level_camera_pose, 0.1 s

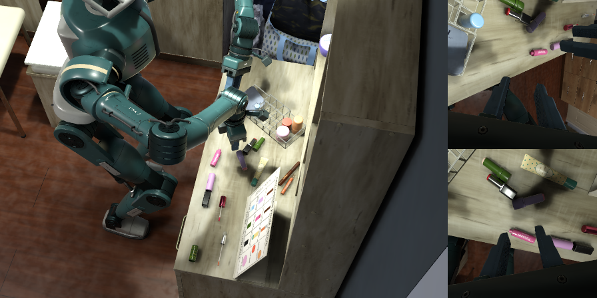R 40 1611 998, 1 100 1, 26 1 -97, 36. L 33 1593 1150, -21 77 -60, -44 -62 -65, 36. Base. Camera 1722, 1 86 52, 100 -1 0
R510903500501600501526501403036 L508898538479577440456438435036 B500500500

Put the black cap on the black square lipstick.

R506905491500600501481501402036 L511902530483586452484450415036
